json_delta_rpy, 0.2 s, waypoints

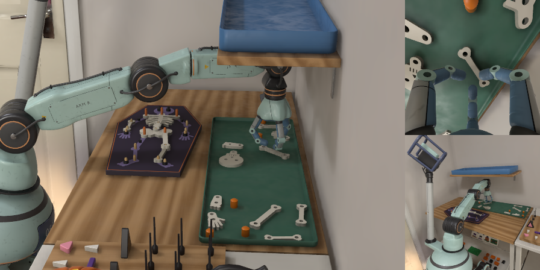R 680 113 30, 1 1 -100, 98 -22 1, 28, tips 0 -22 132, 19 11 133, -19 11 133. Base. Camera 565 -1535 745, -5 92 -38, 100 5 1

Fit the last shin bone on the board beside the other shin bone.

{"arm": {"position": {"x": 1.4, "y": 3.9, "z": -26.1}, "rotation": {"roll": 0.0, "pitch": -0.1, "yaw": -0.1}, "thumb": {"thumb_x": 0.0, "thumb_y": 0.1, "thumb_z": 0.0}, "index": {"index_x": -0.1, "index_y": -0.1, "index_z": 0.1}, "middle": {"middle_x": 0.0, "middle_y": 0.0, "middle_z": -0.7}}, "base": {"forward": 0.0, "left": -0.1, "turn_left": 0.0}}
